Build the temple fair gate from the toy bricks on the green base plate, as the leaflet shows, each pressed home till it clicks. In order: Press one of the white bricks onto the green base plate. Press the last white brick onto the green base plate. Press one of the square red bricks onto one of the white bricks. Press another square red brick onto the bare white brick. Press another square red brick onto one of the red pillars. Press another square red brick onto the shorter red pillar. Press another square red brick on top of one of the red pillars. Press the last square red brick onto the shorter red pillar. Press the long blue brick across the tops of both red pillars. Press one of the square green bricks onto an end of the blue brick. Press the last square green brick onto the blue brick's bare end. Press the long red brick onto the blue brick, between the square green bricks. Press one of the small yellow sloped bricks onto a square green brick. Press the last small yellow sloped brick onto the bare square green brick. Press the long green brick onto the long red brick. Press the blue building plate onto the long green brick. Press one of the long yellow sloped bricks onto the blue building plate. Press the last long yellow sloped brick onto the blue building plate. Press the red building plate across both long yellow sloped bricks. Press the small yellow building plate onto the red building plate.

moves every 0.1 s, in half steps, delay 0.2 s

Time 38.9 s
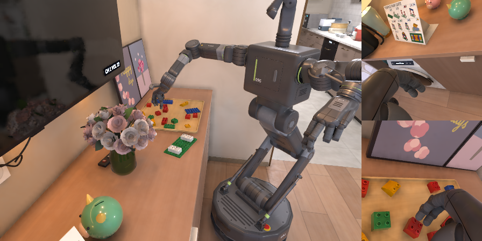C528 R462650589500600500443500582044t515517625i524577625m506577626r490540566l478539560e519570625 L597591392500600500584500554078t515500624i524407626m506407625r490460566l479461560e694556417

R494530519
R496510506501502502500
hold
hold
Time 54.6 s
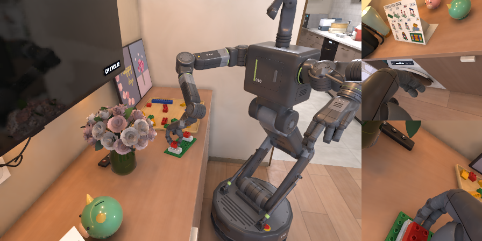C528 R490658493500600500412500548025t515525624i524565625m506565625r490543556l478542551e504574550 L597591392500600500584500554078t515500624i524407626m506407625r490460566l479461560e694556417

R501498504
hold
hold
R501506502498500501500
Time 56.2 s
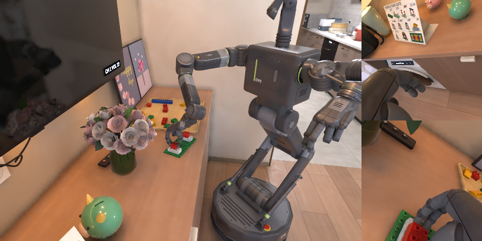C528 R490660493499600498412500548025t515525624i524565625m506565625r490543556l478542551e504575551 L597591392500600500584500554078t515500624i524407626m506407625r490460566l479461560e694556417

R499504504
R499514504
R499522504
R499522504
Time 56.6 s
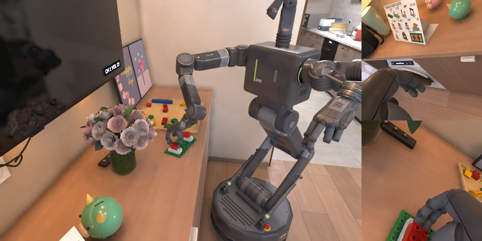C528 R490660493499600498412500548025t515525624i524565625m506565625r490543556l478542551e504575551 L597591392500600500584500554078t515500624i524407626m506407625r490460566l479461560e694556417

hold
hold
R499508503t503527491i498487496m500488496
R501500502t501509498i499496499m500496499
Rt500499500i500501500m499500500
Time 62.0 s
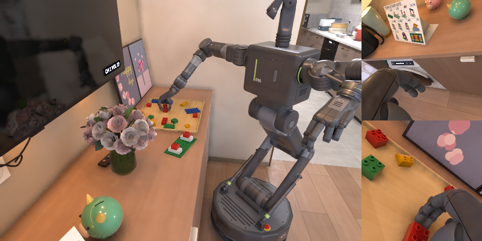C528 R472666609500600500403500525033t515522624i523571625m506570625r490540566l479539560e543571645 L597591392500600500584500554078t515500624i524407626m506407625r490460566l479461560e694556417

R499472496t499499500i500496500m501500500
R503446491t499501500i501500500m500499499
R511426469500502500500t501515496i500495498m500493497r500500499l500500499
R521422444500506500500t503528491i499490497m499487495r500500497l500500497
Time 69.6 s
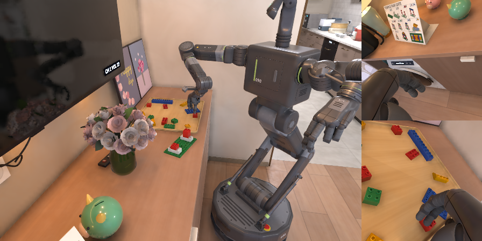C528 R517646567499600500469500595046t515516624i523577625m506577625r490540566l478539559e509570609 L597591392500600500584500554078t515500624i524407626m506407625r490460566l479461560e694556417

R518516578502540499500
R516526573502538499500
R511538558500530500500
R506544538500522500500
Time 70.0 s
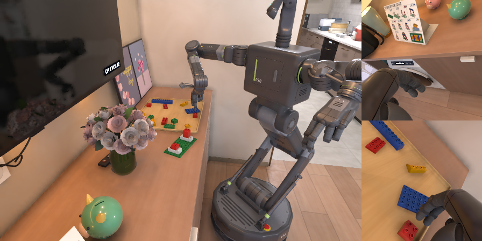C528 R520649583500600500497500600046t515516624i523577625m506577625r490540566l478539559e519571625 L597591392500600500584500554078t515500624i524407626m506407625r490460566l479461560e694556417

R502530518
hold
hold
hold
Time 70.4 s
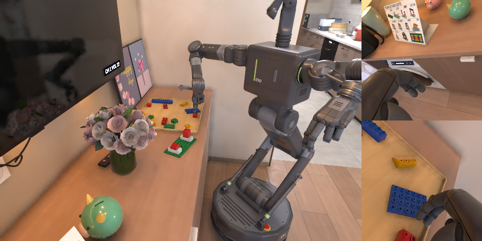C528 R522656590499600500510500600046t515516624i523577625m506577625r490540566l478539559e524573631 L597591392500600500584500554078t515500624i524407626m506407625r490460566l479461560e694556417

R499500498
R499508498
R501522497
R501532497
R500538500
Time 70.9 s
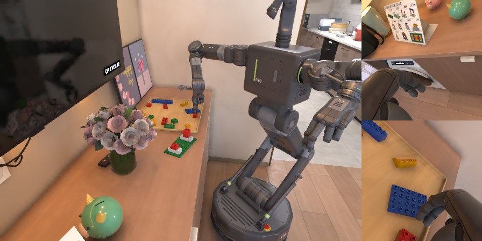C528 R522656590499600500510500600046t515516624i523577625m506577625r490540566l478539559e524573631 L597591392500600500584500554078t515500624i524407626m506407625r490460566l479461560e694556417

R500534500t500505500i500496500m500495500
R499528498
R497518499t500505500i500496500m500495500
Rt499504500i500496500m500495500
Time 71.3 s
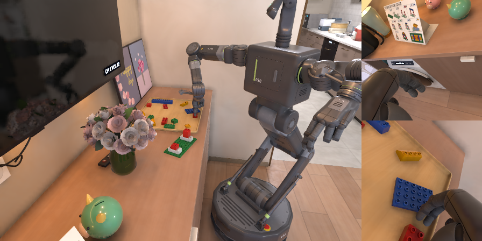C528 R522663590500600500510500600044t515517624i523576625m506576625r490540566l478539559e521575627 L597591392500600500584500554078t515500624i524407626m506407625r490460566l479461560e694556417

Rt499504500m500495500
Rt500504500i500496500m501495500
R499484498t500504500i500496500m501495500
R499458496t500499500m500500499
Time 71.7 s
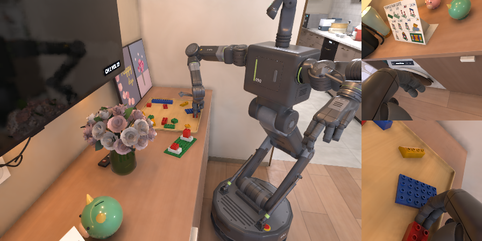C528 R522666589500600500510500600032t515523624i523570625m506569625r490540566l478539559e520576626 L597591392500600500584500554078t515500624i524407626m506407625r490460566l479461560e694556417

R492434484500494500500i500496500m500500499
R485420463500482500500t501509498i500498499m499495498
R478426434500470500500t502524494i499493498m499488497r500501498l501500498
R470444411502464499500t504535488i498487496m499484494r500500497e442486429
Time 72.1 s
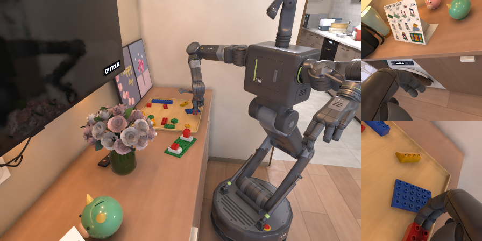C528 R522659588500600500508500600030t515522625i523567625m506568625r490540566l478539559e522574629 L597591392500600500584500554078t515500624i524407626m506407625r490460566l479461560e694556417

R463464396502464499500t503536486i498484495m500482492r500500497l501500497e432486403
R461476391500464500500m500481492r500500497e437484399
R464480392499466498500i499483495r500500497l500500498e448486401
R464484392499464498500r500500497l500500498e455472391
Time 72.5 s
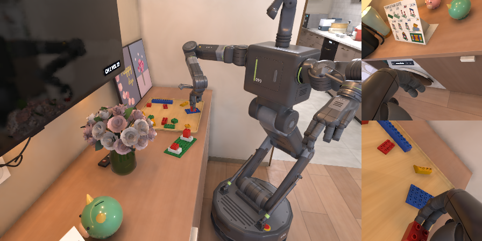C528 R516647572500600500486500599025t516526624i523567625m506566625r490540563l479539557e513571616 L597591392500600500584500554078t515500624i524407626m506407625r490460566l479461560e694556417

R464486392500464500500r500500497l500500498e464474392
R462488393499464503500e474482403
R464494392498466501500i497484495r500501497l500501498e482492409
R462496393498464501500e489492409
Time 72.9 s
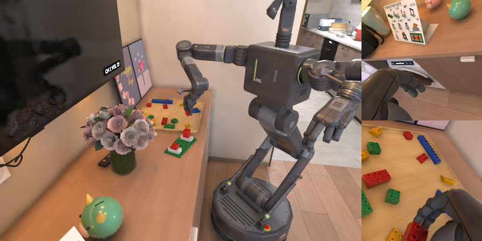C528 R509643550500600500462500592025t515526624i524567625m508566626r490540560l479540554e503566595 L597591392500600500584500554078t515500624i524407626m506407625r490460566l479461560e694556417

R462500393500464500500e492494414
R464502392500464500500r499501499l500501499e497498417
R464502392498464501500e502498419
R464502394498464501500
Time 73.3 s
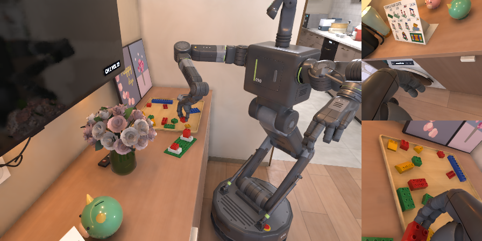C528 R502643528500600501440500580025t515526624i524567625m508566626r491541557l479541552e500565576 L597591392500600500584500554078t515500624i524407626m506407625r490460566l479461560e694556417

R463510396498464501500t504534486m498480491r500502499l500501499
R464522400498466501500
R471536419498470501500
R481548449498478501500
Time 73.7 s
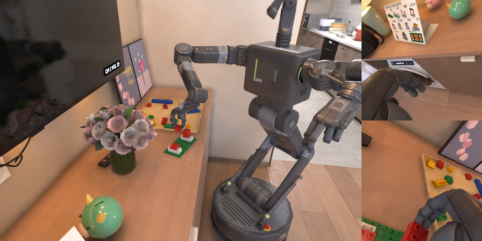C528 R494644506500600501422500563025t515526624i523567625m507566626r490542556l478542551e501565560 L597591392500600500584500554078t515500624i524407626m506407625r490460566l479461560e694556417

R490542478498488501500e504534486
R497524497
hold
hold
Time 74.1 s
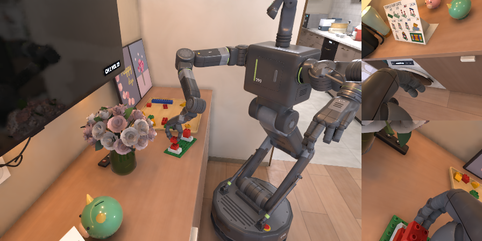C528 R490652493500600501413500549025t516526624i523567625m507566626r490543556l478542551e503570551 L597591392500600500584500554078t515500624i524407626m506407625r490460566l479461560e694556417

hold
hold
hold
hold
hold
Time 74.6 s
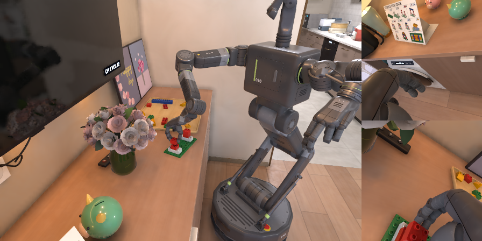C528 R490653493500600500413500549025t516526624i523567625m507566626r490543556l478542551e503572551 L597591392500600500584500554078t515500624i524407626m506407625r490460566l479461560e694556417

hold
R501506504501498502500
R503512503501494504500
R503514501
R501508502
R501504504
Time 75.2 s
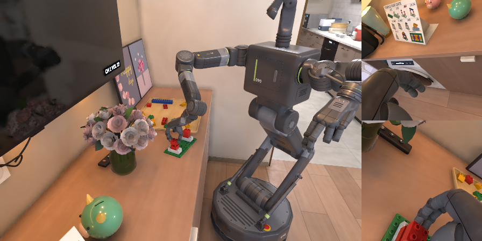C528 R490655493498600501412498547025t516526624i523567625m507566626r490543556l478542551e503572551 L597591392500600500584500554078t515500624i524407626m506407625r490460566l479461560e694556417

hold
R503500501
R502500499
R499500498t502533487
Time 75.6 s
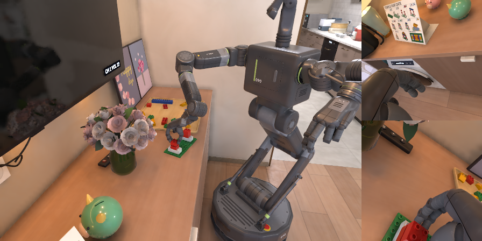C528 R491655494498600501412498547025t516526624i523567625m507566626r490543556l478542551e503573551 L597591392500600500584500554078t515500624i524407626m506407625r490460566l479461560e694556417

R495500497
R496500501
R497500505
R500502506
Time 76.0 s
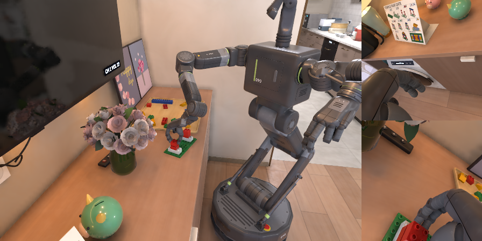C528 R490655493498600501412498547025t516526624i523567625m507566625r490543556l478542551e504573551 L597591392500600500584500554078t515500624i524407626m506407625r490460566l479461560e694556417

R501506504
R501514502
R501522502
R501522502
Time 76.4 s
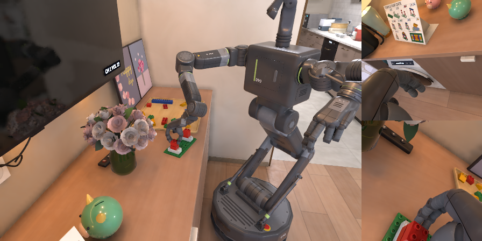C528 R490656493498600500412498547025t516526624i523567625m507566625r490543556l478542551e503573551 L597591392500600500584500554078t515500624i524407626m506407625r490460566l479461560e694556417

hold
R501516504501500497500
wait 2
R501508502t501518495i499492498m499490496
R501502502t500501500i500500501m500499500
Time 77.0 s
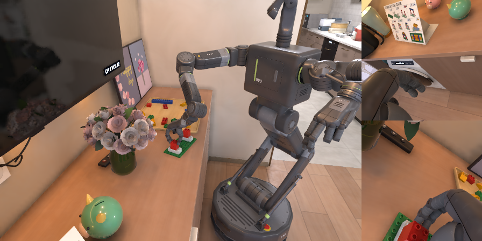C528 R490657493498600501412498547025t515526624i523567625m507566625r490543556l478542551e504574551 L597591392500600500584500554078t515500624i524407626m506407625r490460566l479461560e694556417

R501502502t500499500i500501500m500501500
R501502502t500499500i500501500m500501500
R501498502t500499500i500502500m500502500
R499490503t500498500i500503500m500502500
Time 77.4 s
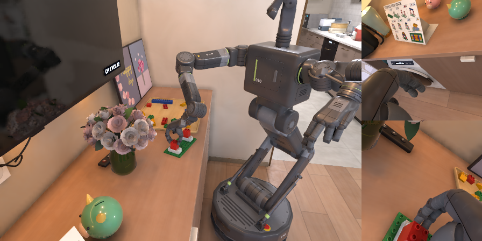C528 R490657493499600501412498547029t516524625i523568626m507568626r490543556l478542551e504573551 L597591392500600500584500554078t515500624i524407626m506407625r490460566l479461560e694556417

R497470509t500492500i500509500m500508500r500498504l501498502
R492452522500498500500r500499503l500499502
R481444551500496500500t500495500i500504500m499506500r500498507l500499504
R470452582500494500500t500499500m499502500r500500504l500499503
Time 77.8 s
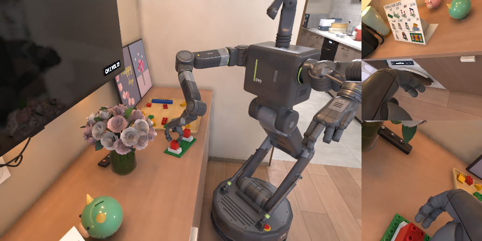C528 R490653494499600501412498547040t515519625i524575626m507573626r490542558l478541552e503572551 L597591392500600500584500554078t515500624i524407626m506407625r490460566l479461560e694556417

R463470603500492500500r500500504l501498504
R461486610499490498500r500500502l501498503
R460494613499490498500r500500502l501499504
R460496613500492500500r500500502l500500502
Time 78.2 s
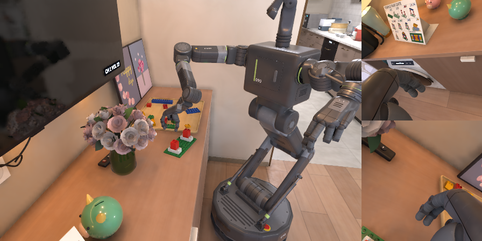C528 R484645511498600501409498542046t515516625i523577626m506577626r490541563l478539556e500565568 L597591392500600500584500554078t515500624i524407626m506407625r490460566l479461560e694556417

R459498611500492500500r500499501
R459500611500492500500r500499501l500500501
R459502611500490500500
R461504610500490500500
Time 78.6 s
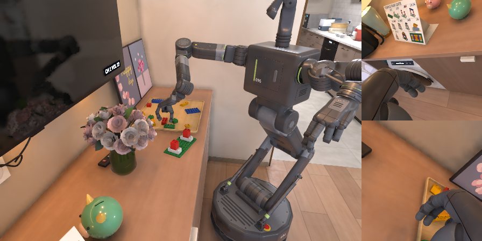C528 R476645533499600500407499536045t515516625i523577626m506577626r490541565l478539559e503563592 L597591392500600500584500554078t515500624i524407626m506407625r490460566l479461560e694556417

R461504610500492500500e555520608
R460502613500492500500e558516597
R458504613500492500500e560512585
R458504609500492500500e564518578
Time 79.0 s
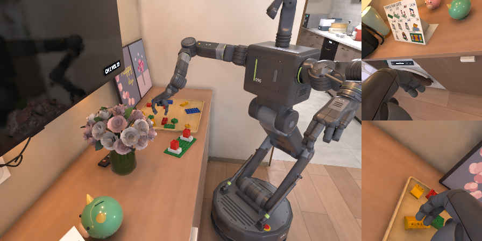C528 R468645556499600500405499530045t515516625i523577626m506577626r490540566l479539560e512565615 L597591392500600500584500554078t515500624i524407626m506407625r490460566l479461560e694556417

R460504608500492500500e566524571
R461504610500490500500e560516560
R458504613500490500500
R458502609500492500500
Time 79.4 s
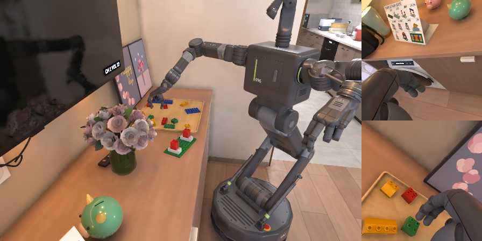C528 R460646578500600500403500524045t515516625i523577626m506577626r490540566l479539560e524568631 L597591392500600500584500554078t515500624i524407626m506407625r490460566l479461560e694556417

R458504609500492500500
R458504609500492500500
R459504611501490502500
R460504608501490502500
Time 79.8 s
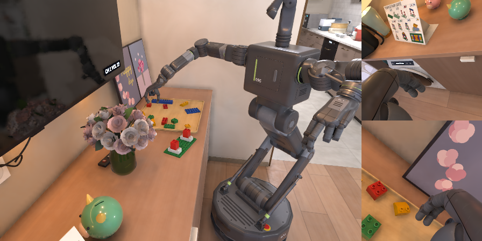C528 R451647601500600500402500518045t515516625i523577626m506577626r490540566l479539560e534570640 L597591392500600500584500554078t515500624i524407626m506407625r490460566l479461560e694556417

R462510606500490500500
R463522599500492500500
R470534573
R479542545503496501500
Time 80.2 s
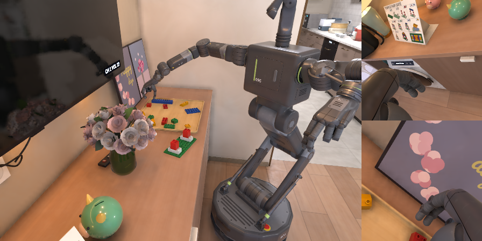C528 R444649623500600499401500511045t515516625i523577626m506577626r490540566l479539560e537570642 L597590393500600500584500554078t515500624i524407626m506407625r490460566l479461560e694556417

R491530518
hold
hold
hold
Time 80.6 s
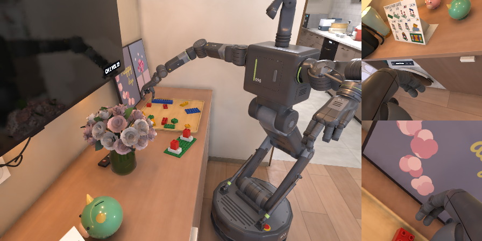C528 R440656632500600500400500509045t515516625i523577626m506577626r490540566l479539560e533571639 L597591393500600500584500554078t515500624i524407626m506407625r490460566l479461560e694556417

hold
hold
R500500494
R499500492
hold
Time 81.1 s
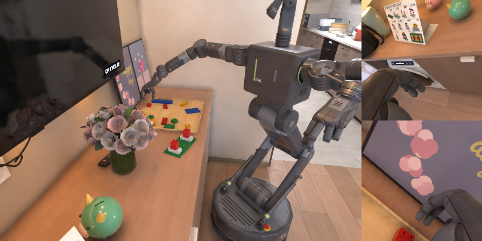C528 R440656632500600500400500509045t515516625i523577626m506577626r490540566l479539560e533571639 L597591393500600500584500554078t515500624i524407626m506407625r490460566l479461560e694556417

hold
hold
R501510497
R503522497
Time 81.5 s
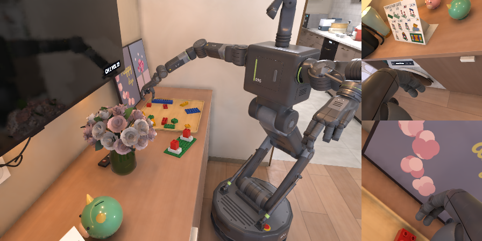C528 R440656631500600500400500509045t515516625i523577626m506577626r490540566l479539560e533571638 L597591393500600500584500554078t515500624i524407626m506407625r490460566l479461560e694556417

R502530499
R500530500
R500528500
R501520497
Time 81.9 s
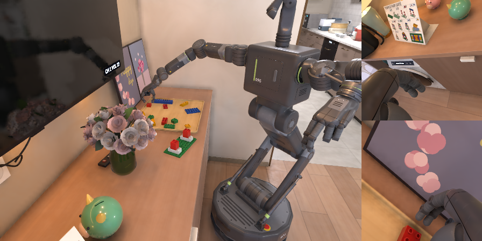C528 R441661631500600500400500509045t515516625i523577626m506577626r490540566l479539560e531571637 L597591393500600500584500554078t515500624i524407626m506407625r490460566l479461560e694556417

R508510497
R514502497
R520498497
R518498498
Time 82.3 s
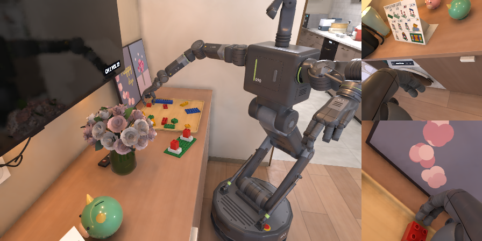C528 R442664631500600500400500509045t515516625i523577626m506577626r490540566l479539560e530572636 L597591393500600500584500554078t515500624i524407626m506407625r490460566l479461560e694556417

R511502496
R503506497t500503500i500497500m500497500
R501508497t500505500i500494500m500494500
Rt500505500
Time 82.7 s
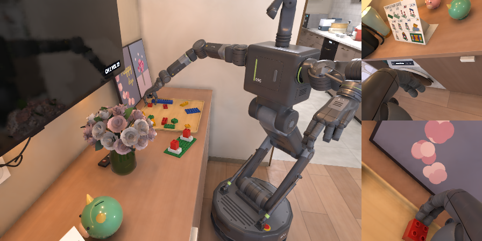C528 R445665631499600500400499509045t515516625i523577626m506577626r490540566l479539560e532572638 L597590393500600500584500554078t515500624i524407626m506407625r490460566l479461560e694556417

Rt500505500i500494500m500494500
R499500498t499505500i500494500m500494500
Rt499505500i500494500m500494500
R499494498t499500500i500494500m500494500
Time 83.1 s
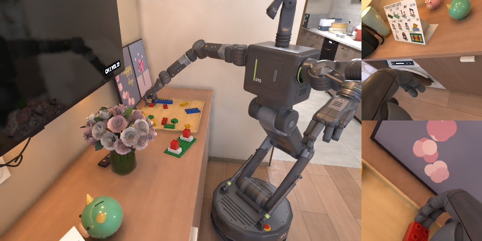C528 R445666631500600500400500509032t516522625i523569626m506570626r490540566l479539560e532572638 L597591393500600500584500554078t515500624i524407626m506407625r490460566l479461560e694556417

R501472497t501513497i499494498m500494498r500500499l500501499
R503446491t503527491i499489496m500489495r500500497l501500497
R514426472499504498500t505538485i498485494m499486492l501500497
R526422451499506498500t504536486m499485492r500500497l501501497
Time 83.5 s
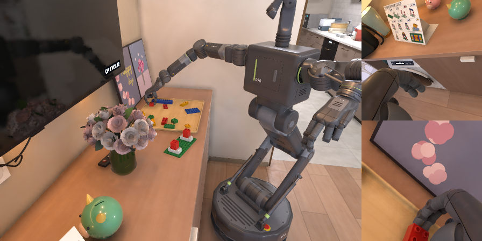C528 R445663631500600500400500509027t515523625i523565626m506566626r490540565l478539559e533572638 L597591393500600500584500554078t515500624i524407626m506407625r490460566l479461560e694556417

R539438428500510500500i497482494m499482492r500500497l501500497
R547462413500510500500r500500497l500500498
R551478401500510500500i498481494r500500497l500500498
R553488400500510500500
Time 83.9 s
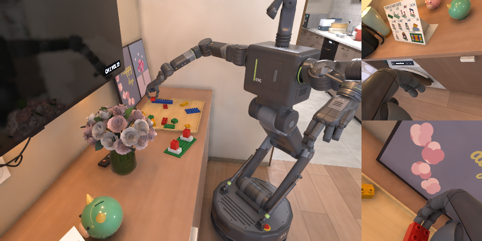C528 R451649620500600500401500514025t515526624i523566625m506566625r490540561l479539555e541570644 L597590393500600500584500554078t515500624i524407626m506407625r490460566l479461560e694556417

R554492397499510498500m499483493r500501497l500501498
R555492399499510498500
R553490400499510498500
R553490400500510500500t504535486r499501499l500501499
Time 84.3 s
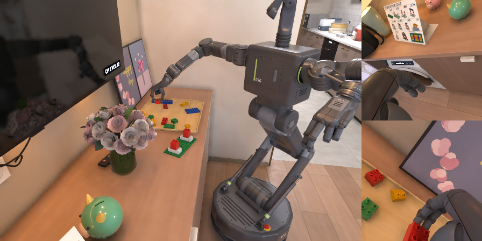C528 R462646600499600500402499521025t515526624i524566626m506566625r490541558l479540553e542570644 L597591392500600500584500554078t515500624i524407626m506407625r490460566l479461560e694556417

R553492400499512498500
R553492400501512497500
R553492400501510497500r500501499l500501499e434502446
R553490400500510500500e430496437
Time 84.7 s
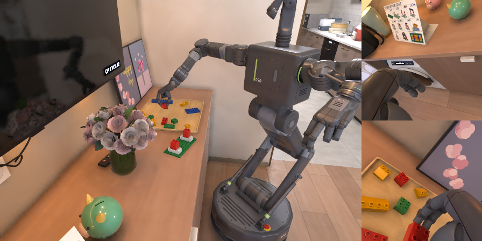C528 R473645580499600500404500529025t515526624i524566626m506566625r490542557l478541552e534570640 L597591392500600500584500554078t515500624i524407626m506407625r490460566l479461560e694556417

R552490403500510500500
R553492400499510498500
R555494399499510498500
R555494399499510498500
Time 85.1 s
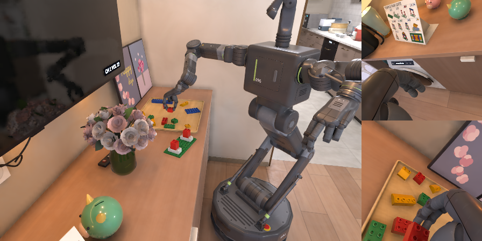C528 R484643560499600500407499536025t515526624i524566626m506566625r490542556l478542551e521570627 L597591392500600500584500554078t515500624i524407626m506407625r490460566l479461560e694556417

R554498402502510499500
R554502402502510499500
R552508404499510498500e461512372
R551514407499510498500e469498371
